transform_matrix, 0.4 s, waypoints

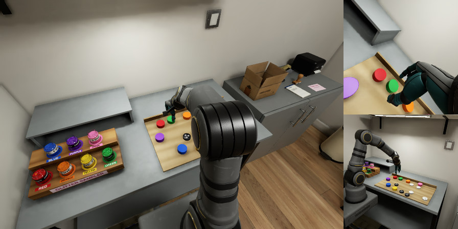R 508 -67 947, 0 0 -100, 100 3 0, 33, tips 13 8 105, 13 71 105, 5 37 63. Base. Camera 15 128 1485, 65 -27 -71, -38 -93 0
matrix: -0.032 0.999 -0.001 0.508 0.999 0.032 0.002 -0.067 0.002 -0.001 -1.000 0.947; gripper: 0.033; thumb: 0.013 0.008 0.105; index: 0.013 0.071 0.105; middle: 0.005 0.037 0.063
base: 0.000 0.000 0.000

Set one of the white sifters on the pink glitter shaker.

matrix: 0.198 0.980 -0.003 0.506 0.980 -0.198 0.001 -0.201 0.000 -0.003 -1.000 0.919; middle: 0.005 0.036 0.062
